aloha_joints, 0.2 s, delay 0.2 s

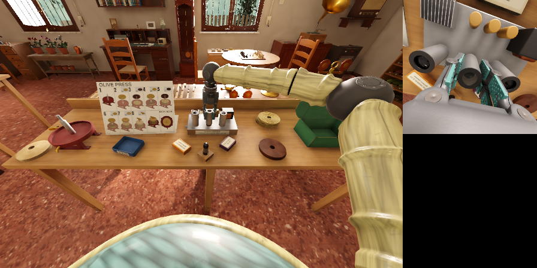R joints 105 4 81 81 106 84 -127, 734 228 118, 0 0 -100, 37 -93 0, 36. Torso joints 489. Camera 128 31 562, 68 28 -68, 38 -93 0
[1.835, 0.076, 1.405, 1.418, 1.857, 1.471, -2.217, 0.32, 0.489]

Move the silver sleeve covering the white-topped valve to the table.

[1.850, 0.075, 1.416, 1.413, 1.869, 1.487, -2.220, 0.23, 0.488]
